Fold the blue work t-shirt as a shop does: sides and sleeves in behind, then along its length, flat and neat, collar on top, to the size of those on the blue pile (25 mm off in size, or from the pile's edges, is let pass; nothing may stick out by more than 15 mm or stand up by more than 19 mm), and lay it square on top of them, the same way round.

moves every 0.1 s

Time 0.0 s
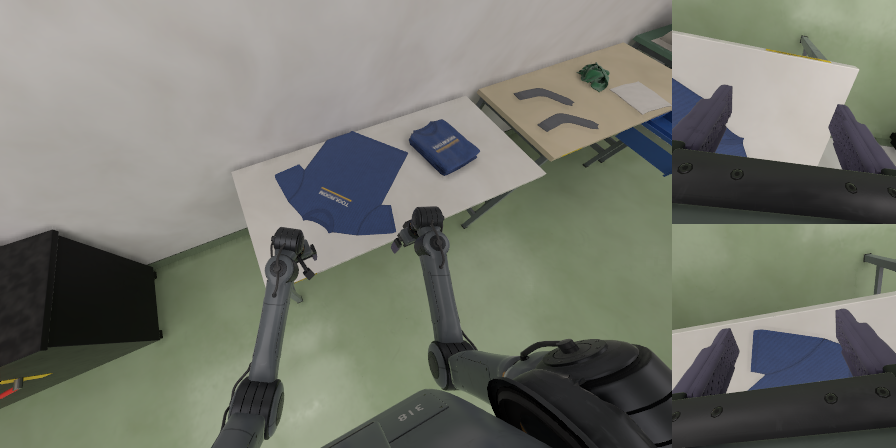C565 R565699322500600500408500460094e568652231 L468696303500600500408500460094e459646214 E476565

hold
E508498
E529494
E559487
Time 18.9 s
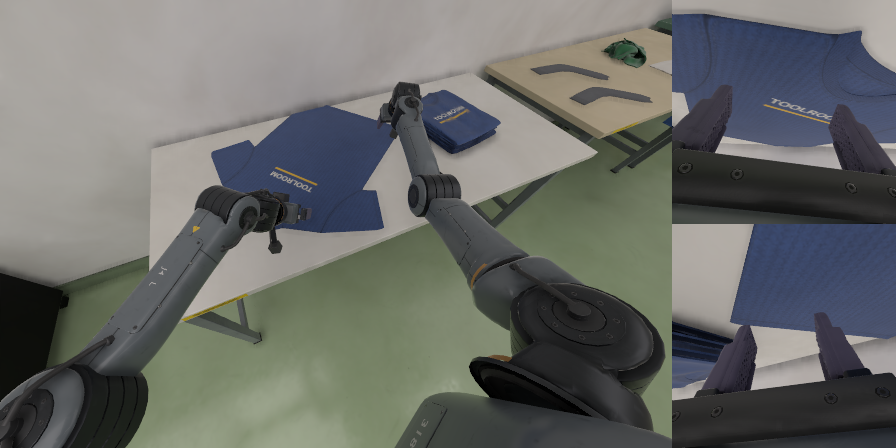C557 R551636455497582557400500494057e556600334 L468636349513579560402500520094e432575238 E454557

R500505500 L500505500500500500494
R500509500 L500509501500500500486
R500512500 L500513501
R500514500501500500500 L500515500500500500476
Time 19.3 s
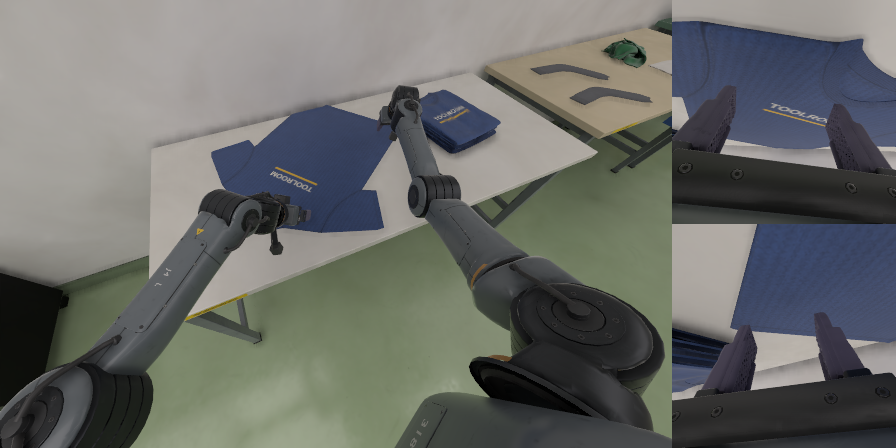C557 R551639455497582557400500494057e556601334 L468639350513579560402500521080e433577239 E454557

R500516500 L500515501
R499517500 L500516501501500501492
R499515501 L500516501
R500514501 L500515501500499500494
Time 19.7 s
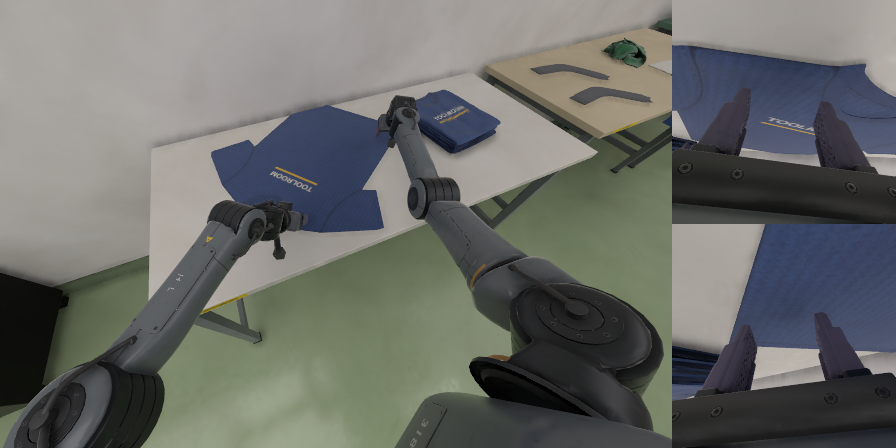C557 R551646455497582558400500494057e556602333 L468646350512579561402499521062e434581239 E454557

R500512501 L500513501
R500510501 L500510501
R500506500 L500505500
L500502500
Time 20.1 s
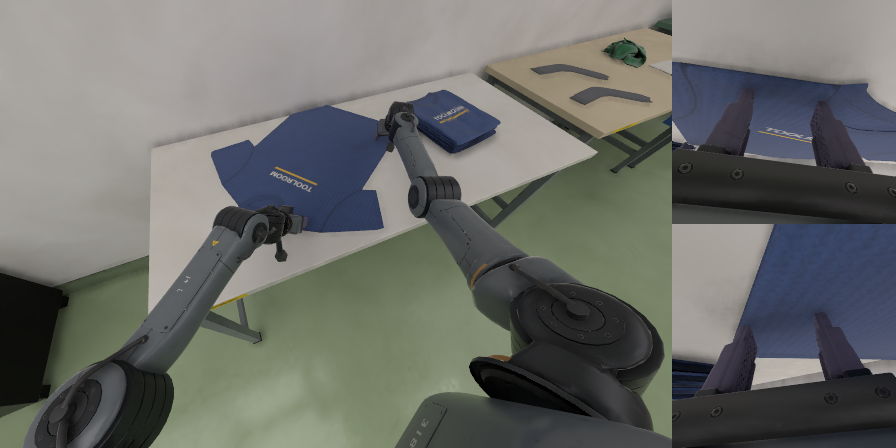C557 R551650456497582558400500494057e557601334 L468650350512579561402500520056e435584239 E454557

hold
hold
R500502500 L500502500
R500503500 L500503500
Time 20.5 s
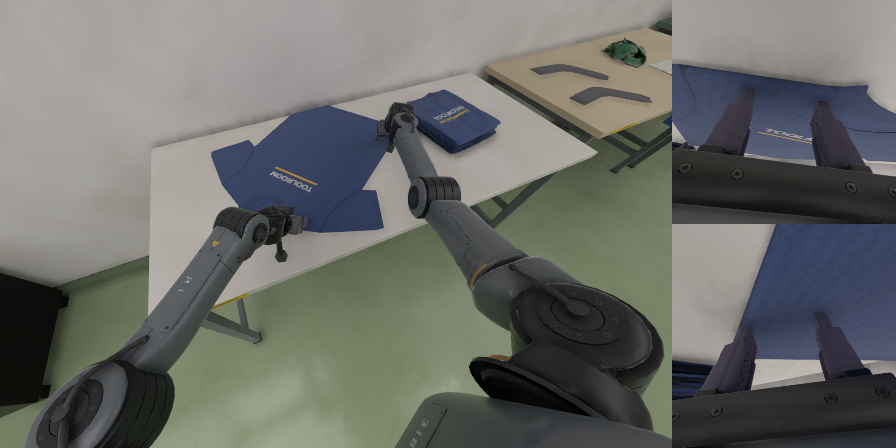C557 R551651456497582558400500494057e557602334 L468651350512579561402500520056e435584239 E454557

R500504500 L500504500
R500505500 L500504500
R500505500500500500497 L500504500
R500505500 L500504499
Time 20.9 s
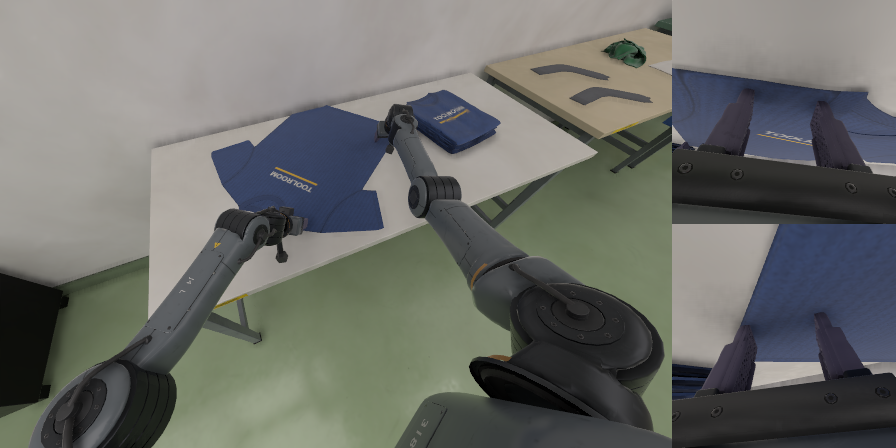C557 R551652456496581558400500494057e557601334 L468652351512579561402500520056e435585239 E454557

R500505499
hold
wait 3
R500504498499500500495 L500504499500500500493
R500503498499500500490 L500503499500500500490
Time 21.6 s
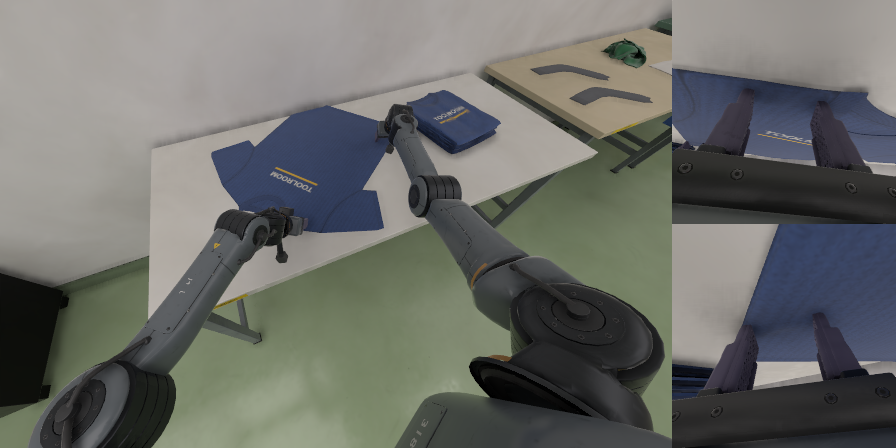C557 R551652456496582558400499494054e557601334 L468652351512578561402500520056e435585238 E454557

L500503498499500500490
R500503498500500499500 L500503499499500501490
L500503499500500501490
R501503498
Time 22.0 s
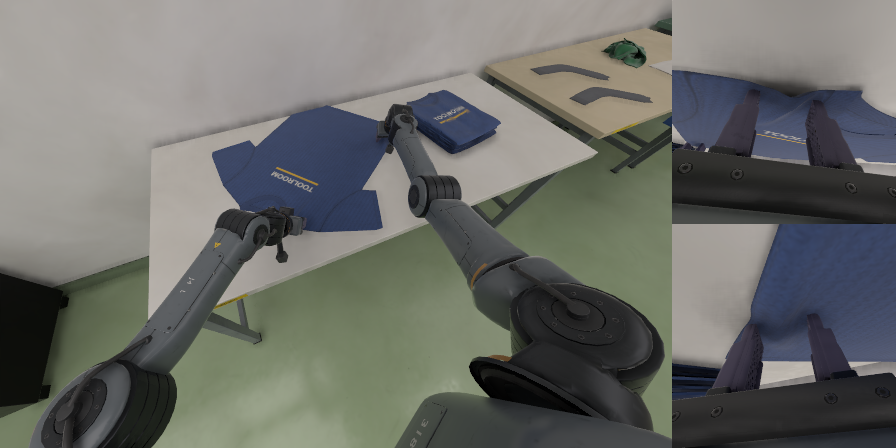C557 R551652456497581558400500494044e557601334 L468652351512578561402500520046e435585239 E454557

hold
L500503498499500500500
hold
hold
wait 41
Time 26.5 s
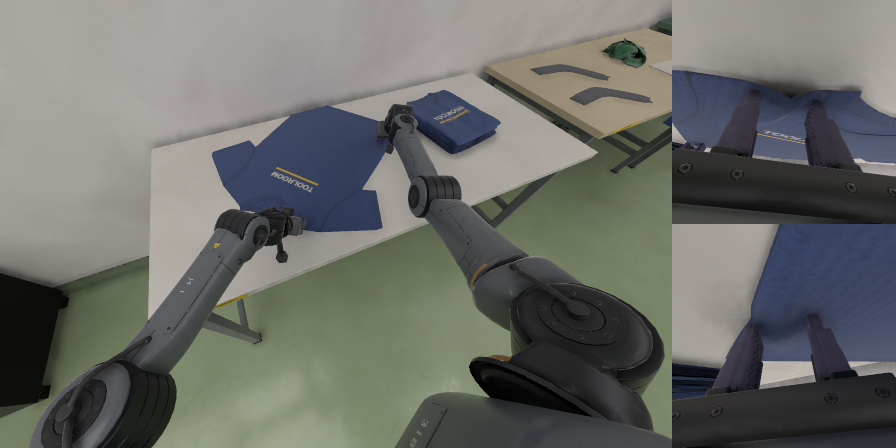C557 R551652456496581558400500494044e557601334 L468652351512578561402500520044e435585239 E454557

R501503498499500500493 L500503498500500500493
hold
hold
L500503498499500501504
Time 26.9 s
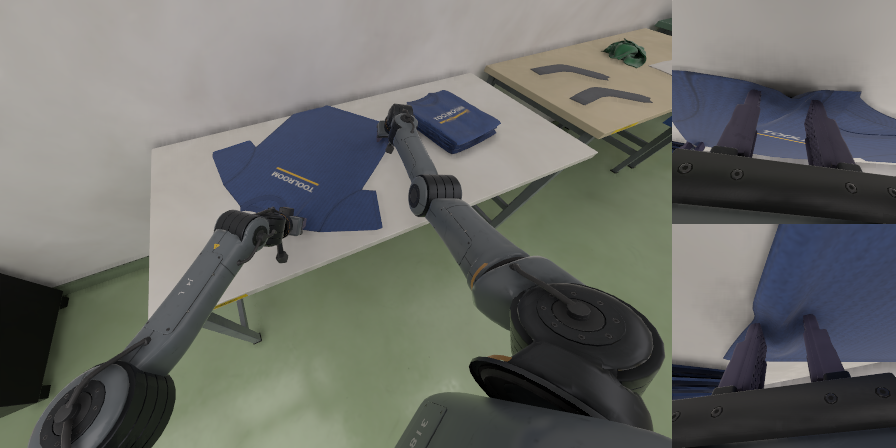C557 R551652456496582558400499494038e557601334 L468652351512578561402500520043e435585238 E454557

hold
hold
R501503498500500499494 L499503498499500500493
hold
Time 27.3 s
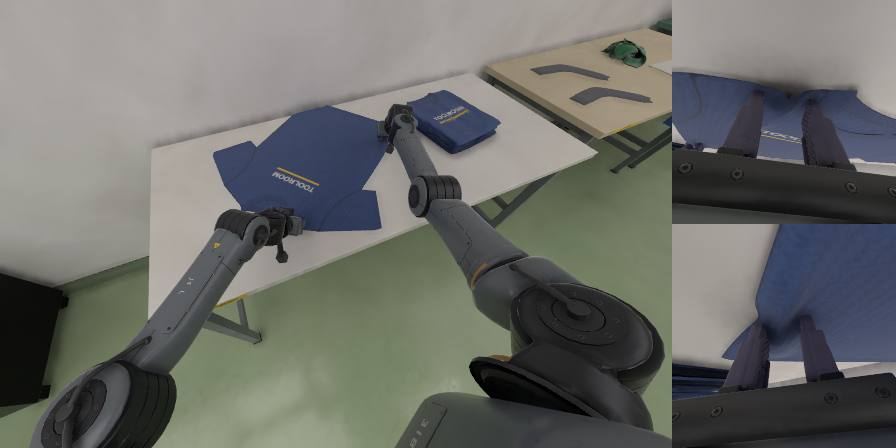C557 R551652456497581558400500494032e557601334 L468652351512578561402500520038e435585239 E454557

hold
L499503498500500500504
hold
hold
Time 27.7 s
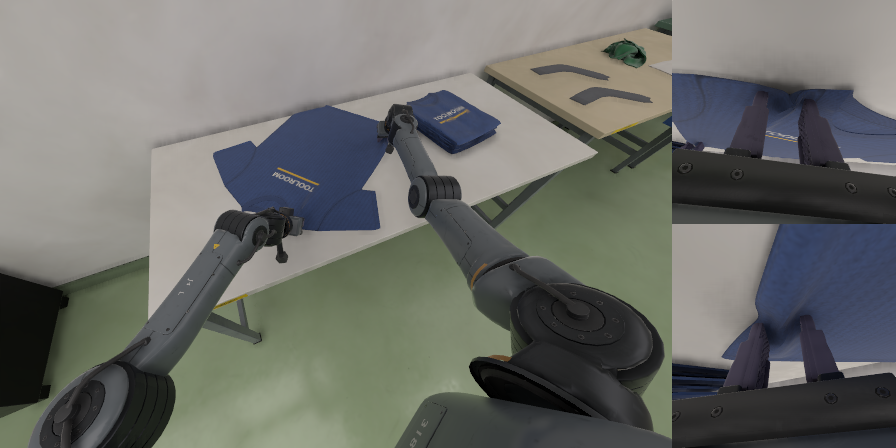C557 R551652456497581558400500494032e557601334 L468652351513578561402500520032e435585238 E454557

R501503498500500500493 L500503499499500501494
hold
hold
R500503498499500500504
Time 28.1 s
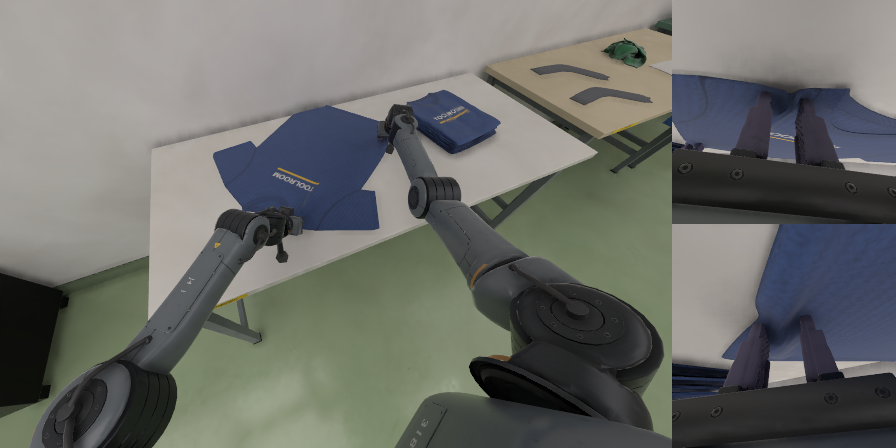C557 R551652456496581558400500494030e557602333 L468652351512578561402500520026e435585239 E454557

L499503498
R501503499
hold
hold
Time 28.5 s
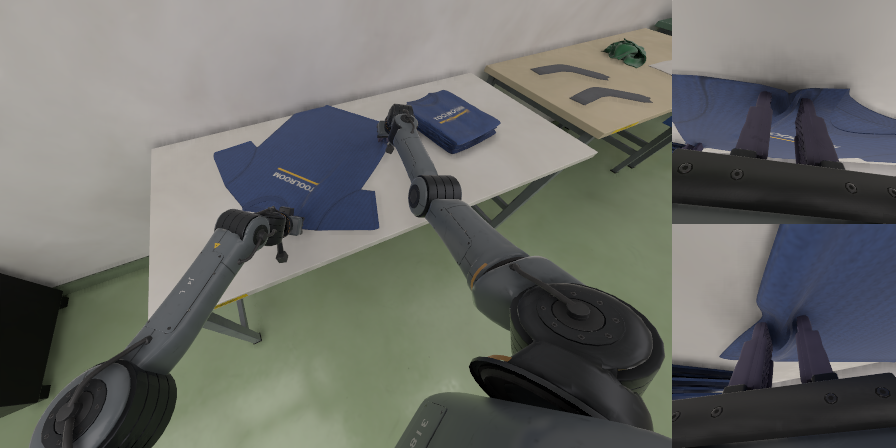C557 R551652456496582558400499494026e557601334 L468652351512578561402500520026e435585239 E454557

R501503498500500499493 L499503498500500500493
hold
hold
R501503499500500500504 L500503498499500501504
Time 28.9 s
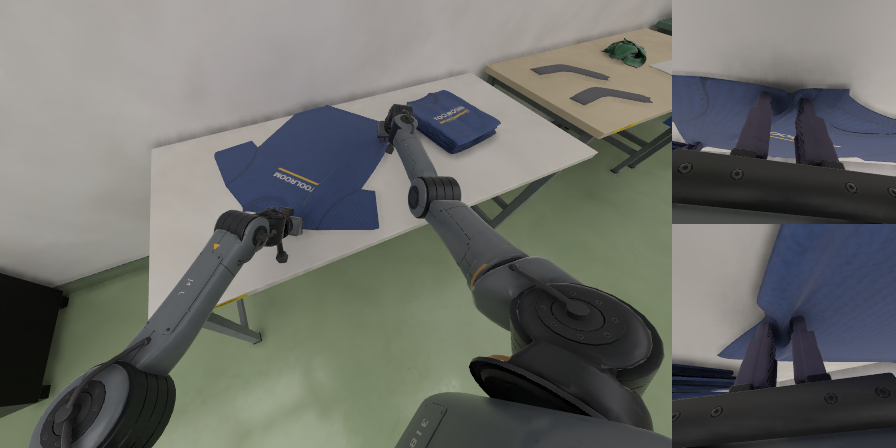C557 R551652456496581558400500494019e557602333 L468652351512578561402500520020e435585238 E454557

hold
L499503498499500500500
R501503498499500499494 L499503498499500500494
hold
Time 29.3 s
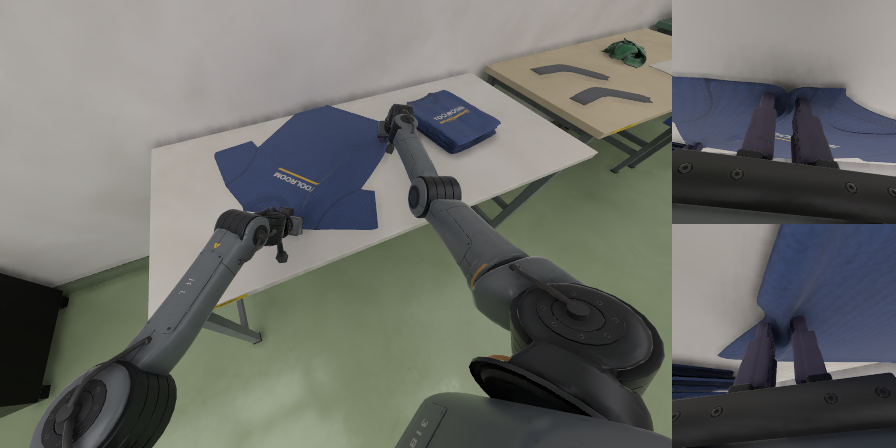C557 R551652456496582558400500494020e557601334 L468652351512578561402500520020e435585238 E454557

R501503499500500500493
hold
hold
hold
R501503498500500499493 L499503498499500500493
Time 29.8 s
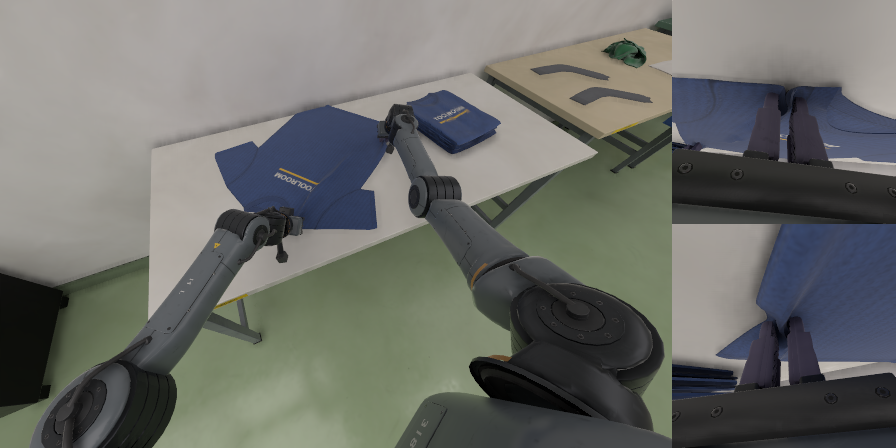C557 R551652456496581558400499494014e557601334 L468652351512578561402500520014e435585239 E454557

R501503498500500499493 L499503498499500500493
hold
hold
hold
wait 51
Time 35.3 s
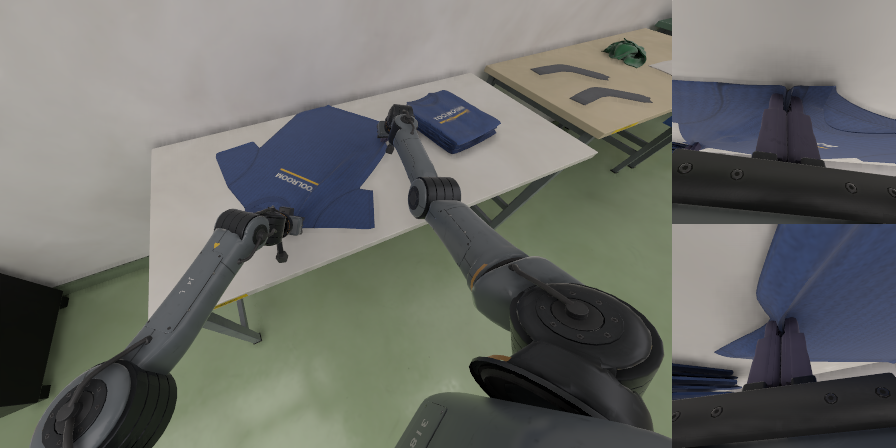C557 R551652456496581558400500494005e557602333 L468652351513578561402500520005e435585239 E454557

R501498495499501500500 L497498496499501501500
R501493490499502500500 L494493494
R501490488499502500500 L492490493499502500500
R501489488499502500500 L491489494499502500500e491489496
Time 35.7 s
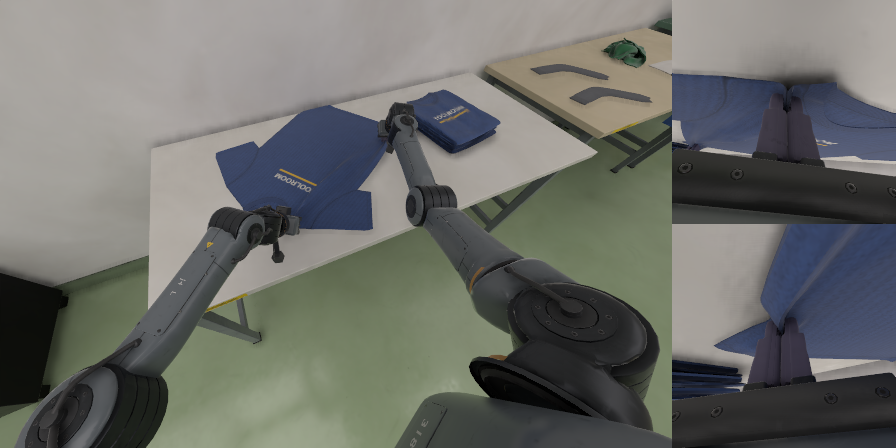C557 R551650453497582557400500495005e556607331 L467650349513579560402500521005e432583238 E454557

R501488488499503500500 L492487495499503500500
R501488486499503499500 L492487494499503501500
R501492485499503499500 L490493492499503501500
R501498484499503500500 L490497492498503500500
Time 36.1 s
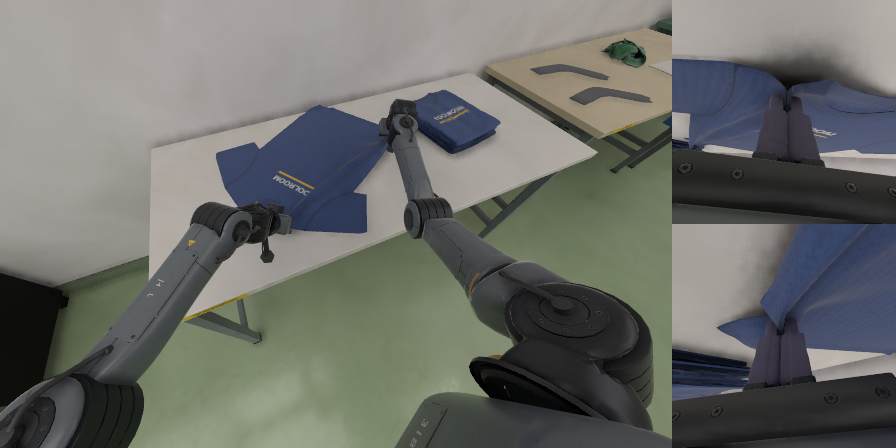C557 R551644446500583556400500500005e556615327 L462644346515580558403499526005e429579235 E454557

R501500483499503500500 L489500492498503500500
R501500483499503500500 L489500493499503501500
R500500482498503500500 L489500492499503501500
R499500481498504500500 L488500492498503500500
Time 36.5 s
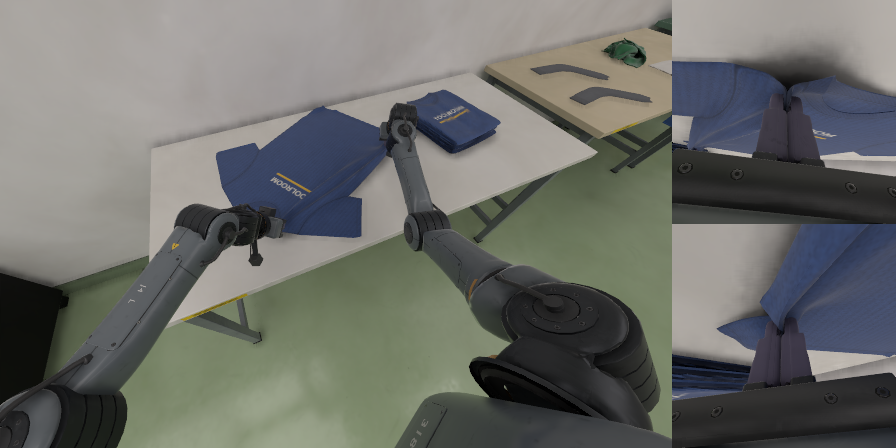C557 R552644439502584554400500504005e557621322 L457644343517581556405499530005e425578233 E454557

R499500481498504500500 L487500493498504500500
R499501481498504500495 L486500493499504501500
R499500480499504500500 L486500492499503501500
R499501479499504500500 L487500492498503501500
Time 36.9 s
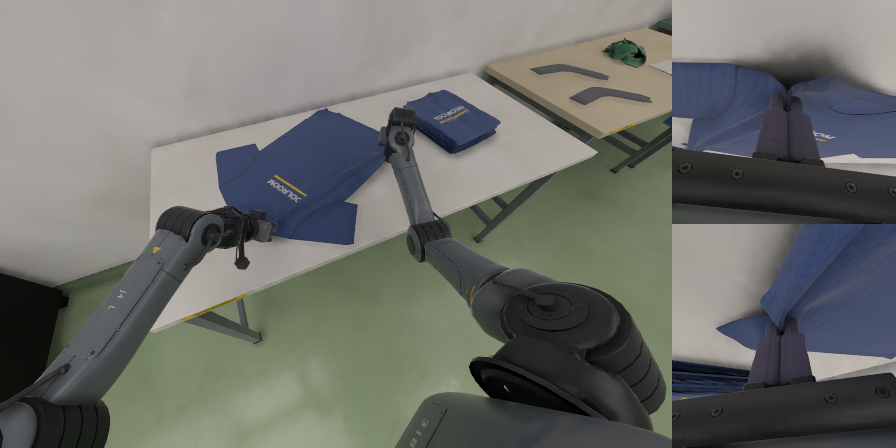C557 R551644430505585552401500511005e560627317 L452644340520582553407499536005e422578231 E454557

R499501479498503500500 L486500492498504500500
R498500480498503500500 L486500493498504500500
R497500480498504500500 L486500493498504501500
R498501480498504500500 L485500493499504501500
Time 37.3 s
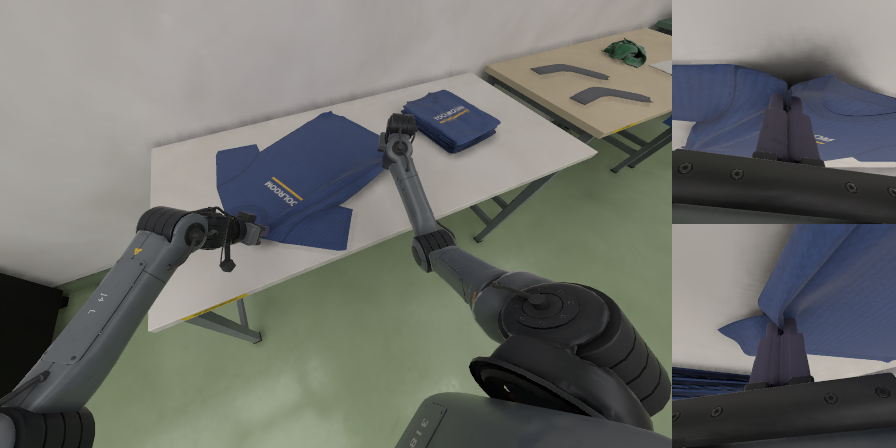C557 R550644421508586550401500516003e564631313 L446644337522584550409500541005e420576229 E454557

R498500480498504500500 L485500493499504501500
R497500480498504500500 L485500493498504501500
R497500481499504500500 L486500494498503501500
R497500481499504500500 L486500494499503501500
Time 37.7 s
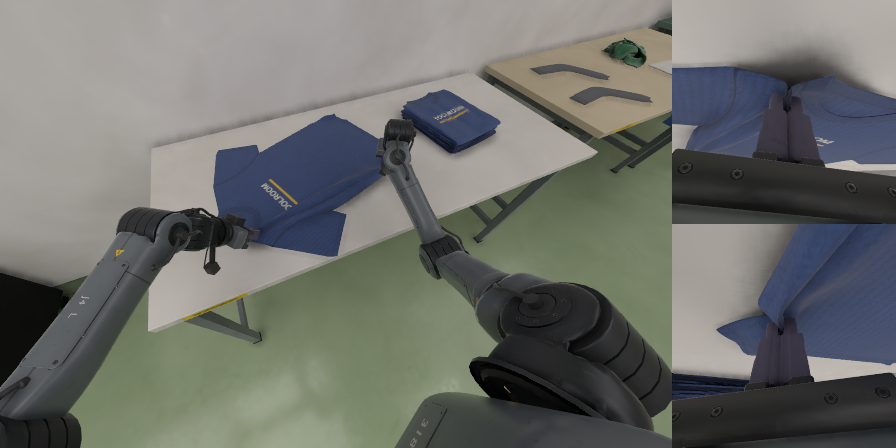C557 R549644412510588547402500522003e570634310 L439644334524585547411500546005e419575228 E454557

R496500481498504500500 L486500494499504501500e497492499
R496501481498504500500 L486500494498504501500
R496500483498504500500 L487500495498503501500
R496500484499503500500 L487500496499503501500
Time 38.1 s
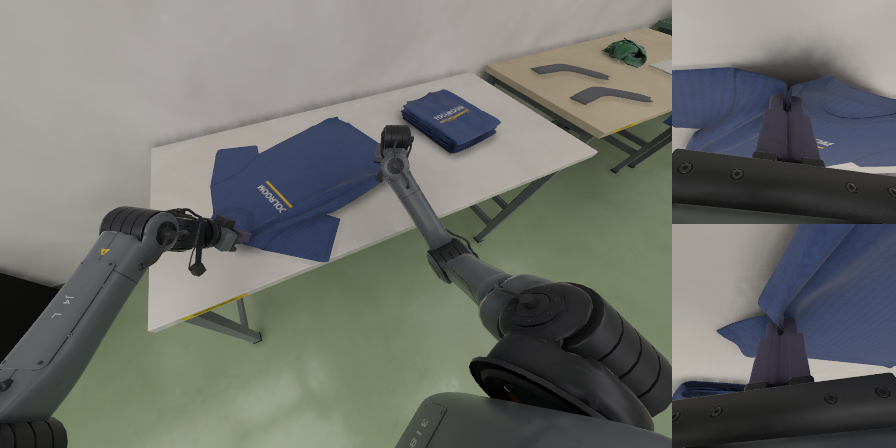C557 R547644403512589544404500527003e575635308 L434644331526586544414500551005e418572227 E454557

R497500484499503500500 L487500496499503501500
R497500484499503501500 L488500496499503500500
R496500485499503500500 L489500496499503501500
R496500487498503500500 L489500497499502501500
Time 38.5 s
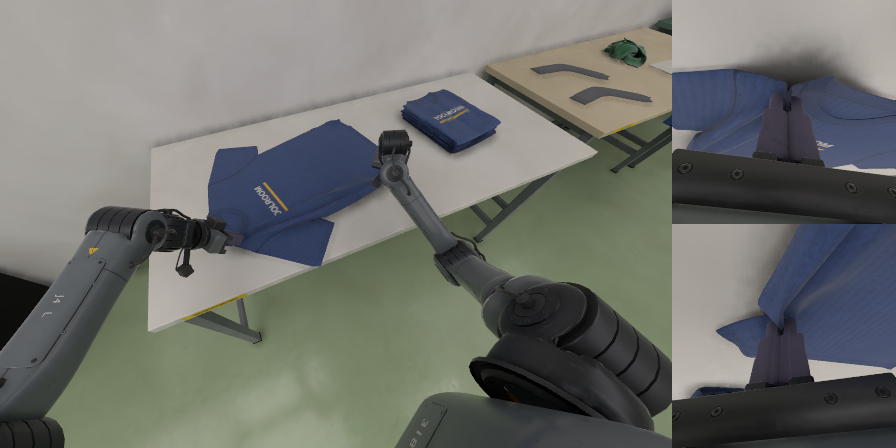C557 R545644396514589543405500531003e579635307 L428644330527587541417500555005e418571227 E454557

R497500488498503500500 L490499497499502501500
R496500489499503500500 L491500497499502501500
R496500489 L491500498499502501500
R497500491499501500500 L493500498499502500500
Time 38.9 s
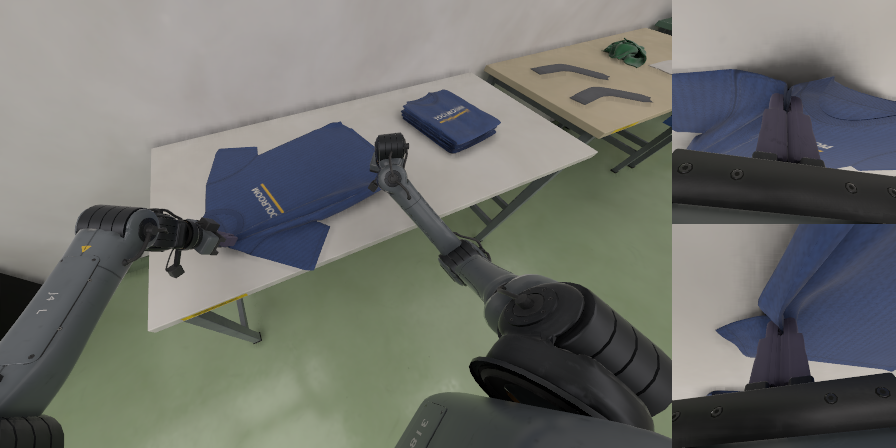C557 R543644391515590541406500535003e582634307 L424644329527588539418500558005e419570228 E454557

R499501495 L496500499
R500500499500501500500
hold
hold
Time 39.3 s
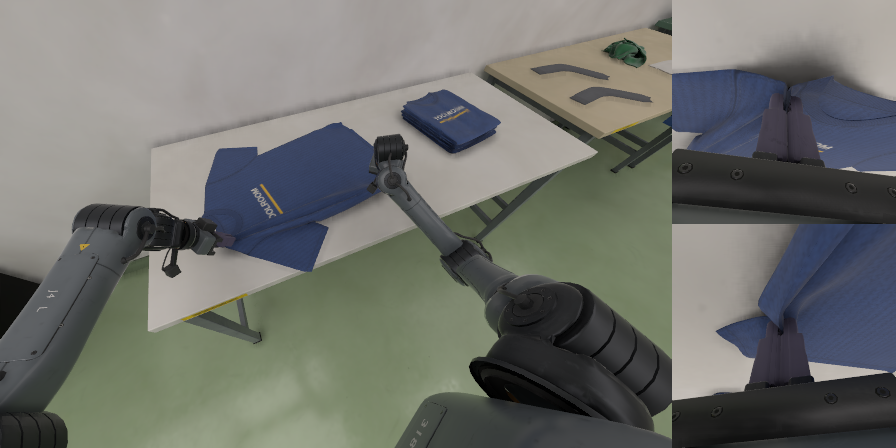C557 R543644390515590540407500536003e583634307 L423644328528588539419500559005e420570229 E454557

hold
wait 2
Re501496499 Le500497500
R500501500e500493497 Le501495501
Re499492494 L500501500e502495501
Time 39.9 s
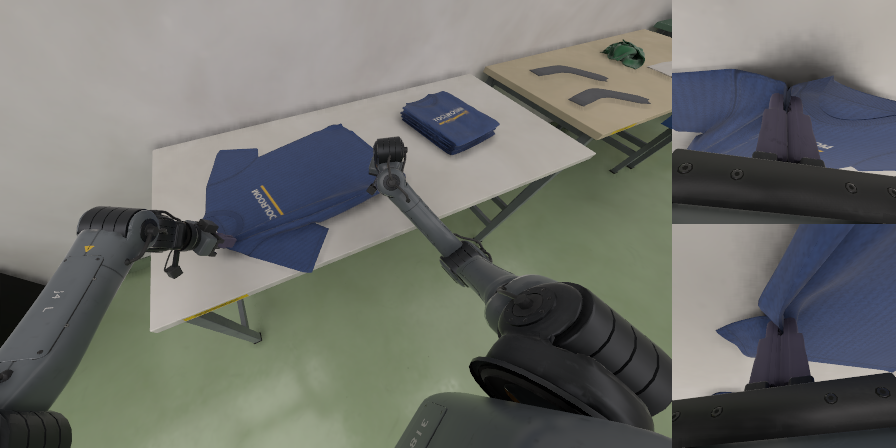C557 R543647390515590540407500536003e583635306 L423647328528588539419500559005e420571229 E454557

Re498491493 Le502494501
Re498490493 L500501499500500501500e502493502
Re497489492 Le503493502
Re497488491 L499500500e504491503
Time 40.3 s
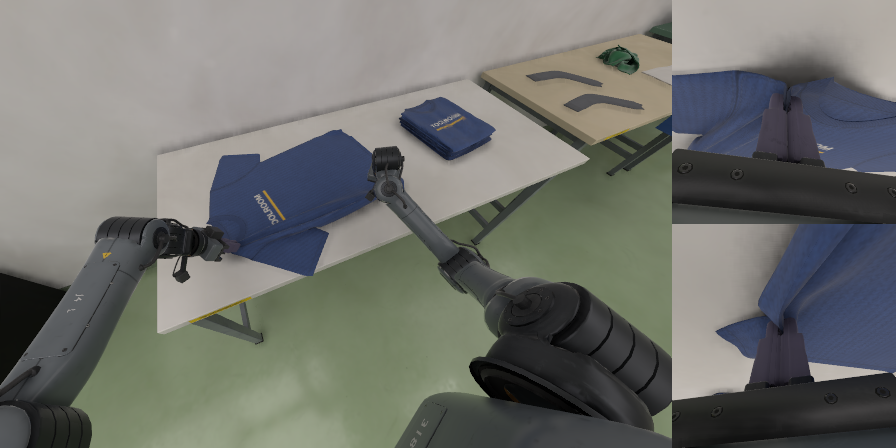C557 R543653390515590540407500536003e582637303 L423653328528588539419500559005e421575230 E454557

Re496487491 Le505490503
Re495487491 Le505491503
Re495486491 Le506491503
Re495486491 Le506491503
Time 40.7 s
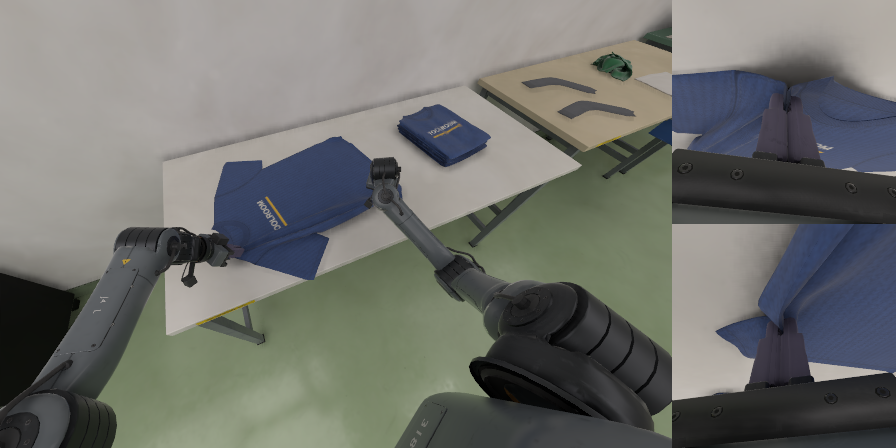C557 R543664390515590540407500536003e580642299 L423664328528588539419500559005e423581231 E454557

Re495488492 Le506492503
Re495489493 Le506493503
R501499500e496491494 L500499500e506494503
Re496492495 Le505495502
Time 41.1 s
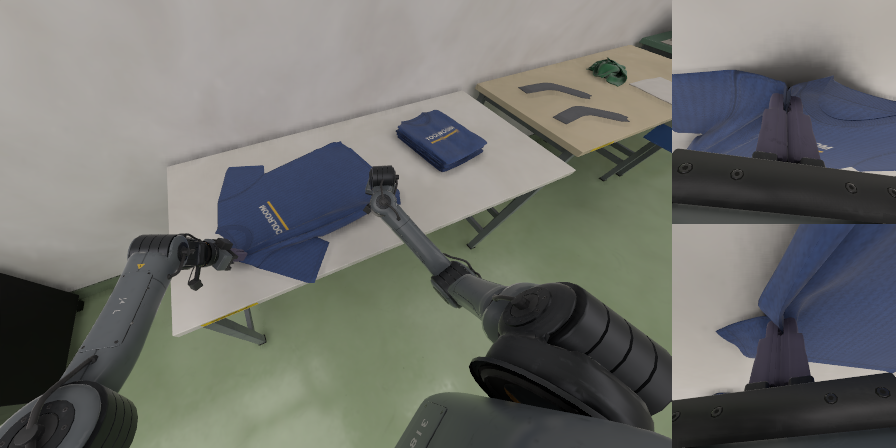C557 R543670390515590540407500536003e577643296 L423670328528588539419500559005e426585233 E454557

hold
hold
hold
hold
hold
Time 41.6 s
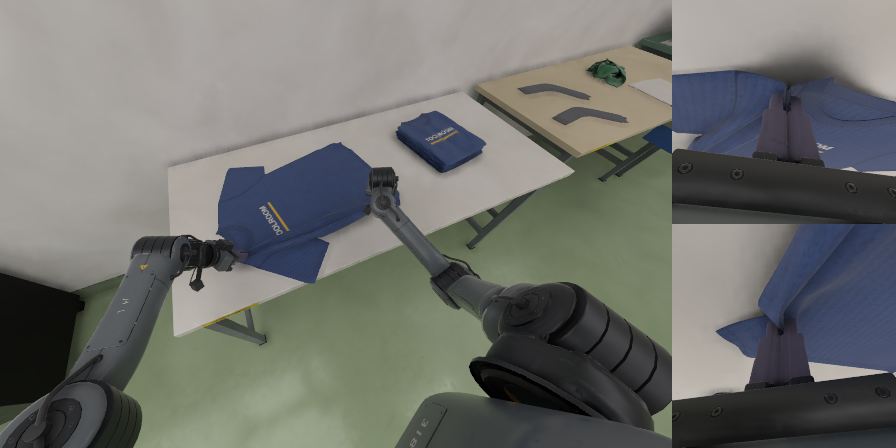C557 R543671390515590540407500536003e577643295 L423671328528588539419500559005e427585233 E454557

hold
hold
R498500500 L498499499 B500501499
R496500501500499500500 L497499497 B500501497
R493500501 L495500496500499500500 B500500495
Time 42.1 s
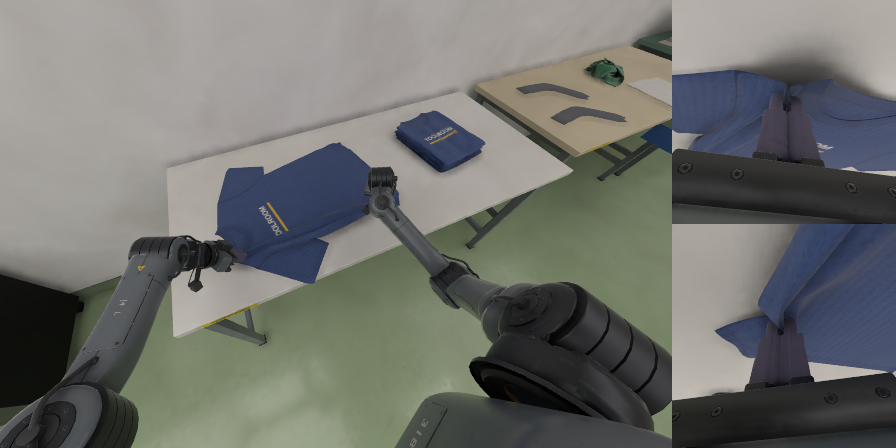C557 R541671390515590540406500535003e576643295 L423671327528588539419500559005e426585232 E454557

R491500500500499500500 L493500495500498500500 B500499493
R489499501500498500500 L492500493500498500500 B500500491
R486500501500497500500 L491500491500498500500 B500500489
R482500500500497500500 L488500489500497500500 B500500487
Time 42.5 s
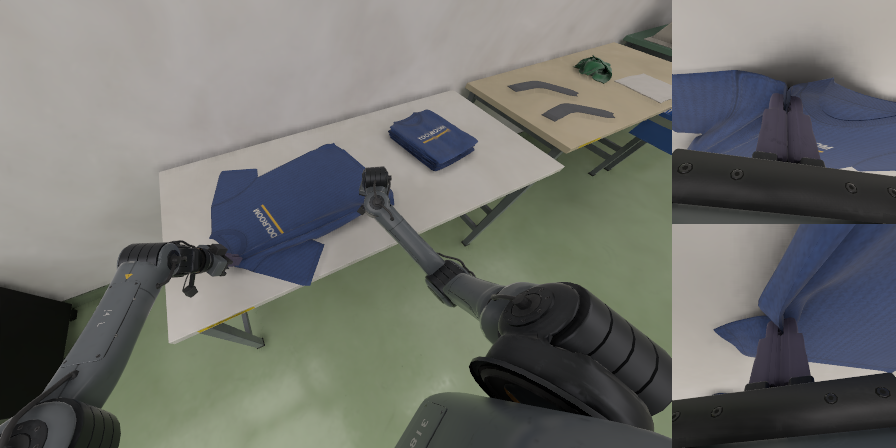C557 R536671390513590541405500532003e573643296 L419671324526588540417500556005e421585228 E454557

R481500500500497500500 L487500488500497500500 B500500485
R480500501500497500500 L487499487500497500500 B500500484
R477500501500497500500 L485500486499496500500 B500500483
R474500500500496500500 L483500484499496500500 B500500481
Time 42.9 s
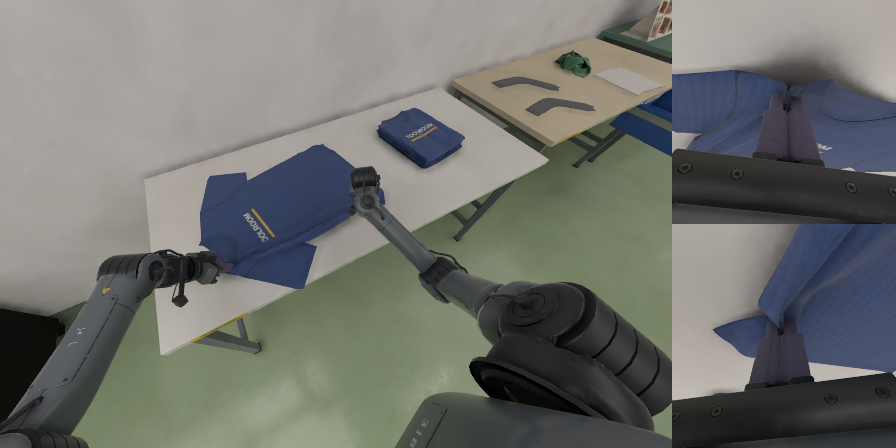C557 R526671390511590541404500527003e569642299 L413671318524588541414500551005e415585221 E454557

R474500499500496500500 L484500483500496500500 B500500479
R473500498500496500500 L484500482500496500500e485497480 B500500478
R471500498501495500500 L483500481500496500500e486496479 B500500478
R470499499501495500500 L482499480500495500500 B500500478
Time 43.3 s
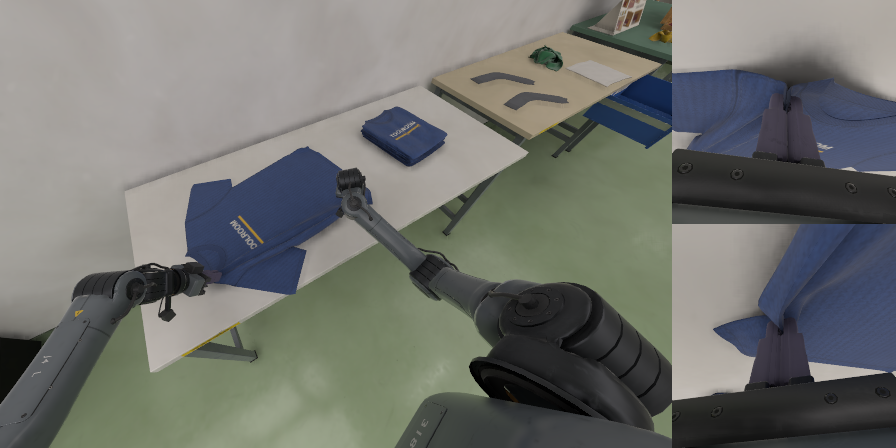C557 R513672390508590542402500520003e563642300 L405672310522588542411500545005e409585213 E454557

R470500497500496500500 L482500479500495500500 B500500477
R470500496500496500500 L483500479500495500500 B500500476
R470500496500495500500 L484500479500495500500 B500500476
R470499496500495500500 L484500478500496500500 B500500477
